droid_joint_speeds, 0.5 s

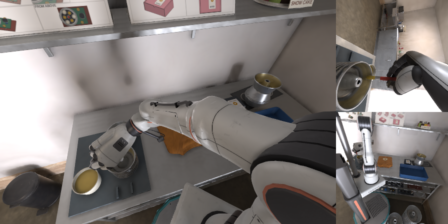R joints -62 7 123 -85 -79 21, 88 530 1106, -15 73 -67, -99 -11 11, 7, tips 20 51 176, 33 79 177, 10 79 179, -14 61 79, -31 59 72. Torso joints 583. Base. Head 26 50. Camera 9 192 1645, 58 28 -77, 44 -90 0

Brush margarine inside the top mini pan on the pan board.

[0.28, 0.31, -0.29, -0.06, -0.24, 0.00, 1.00, -0.002, -0.007, 0.004, 0.001, 0.004, 0.002, 0.001, 0.004, 0.003, 0.000, 0.000, 0.000, 0.000, 0.000, 0.000, 0.000, 0.000, 0.000, 0.000, 0.00, 0.00]
